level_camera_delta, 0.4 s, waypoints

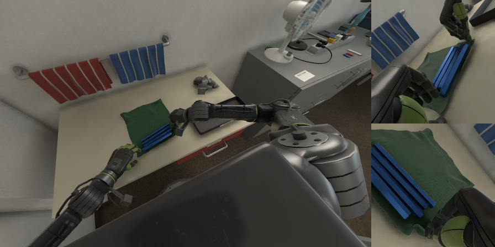R -45 550 332, -3 100 2, -80 -4 60, 0, tips 9 46 124, 18 47 124, 3 51 128, -12 47 122, -28 49 109. L -219 544 172, 10 90 42, -24 43 -87, 31, tips 15 -24 124, 21 -70 125, 4 -70 125, -13 -70 122, -28 -72 110. Base. Head -26 57. Camera 1349, 0 84 54, 100 0 0

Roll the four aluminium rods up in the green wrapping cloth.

R505500496500505500500t506507497i502498499m501501499r499507500l499505500 L500500500500500500501t500500500i500500500m500500500r500500500l500500500
